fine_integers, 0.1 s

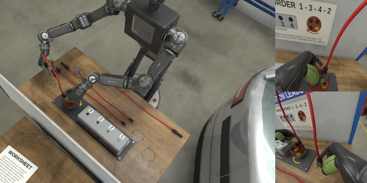R 573 -331 139, -5 70 -71, 100 8 1, 3, tips 17 34 123, 17 59 124, 7 45 63, -10 43 56, -22 42 50. L 642 -128 149, 25 -64 -73, -93 -36 0, 18, tips 15 -24 124, 15 -70 126, 7 -43 73, -10 -40 64, -22 -39 57. Base. Camera 962 505 1369, -45 -23 -86, -63 77 12
57302,-33130,13907,-16811,-18306,-7065,261,1675,3448,12287,1652,5940,12414,654,4479,6306,-993,4286,5607,-2194,4177,5041,64160,-12821,14875,21276,-14654,8486,1761,1540,-2373,12405,1541,-6959,12558,675,-4308,7274,-983,-4023,6437,-2159,-3890,5709,0,0,0

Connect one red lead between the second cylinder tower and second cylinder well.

54754,-30971,17366,-16984,-18169,-7135,0,1873,6048,11087,2059,3406,11215,652,4481,6298,-1004,4307,5604,-2158,4180,5031,61173,-10092,17450,21265,-14668,8475,1684,1578,-2433,12410,1541,-6918,12572,663,-4391,7440,-994,-4030,6554,-2059,-3890,5909,-12,15,1
